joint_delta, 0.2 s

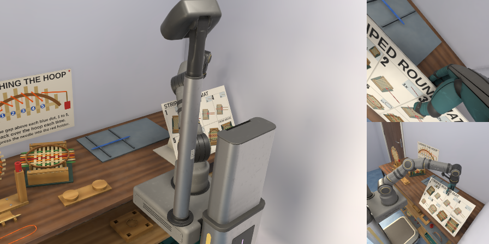R joints 21 47 -50 57 41 85 -62, 410 -349 238, -48 -1 -88, 88 1 -48, 33, tips 13 16 104, 18 62 105, 4 62 105. Torso joints 547. Base. Camera -763 869 990, 64 -62 -46, -67 -74 8

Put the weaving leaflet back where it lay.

R500500500500500500500491t500505500i500495500m500495500 B500500500
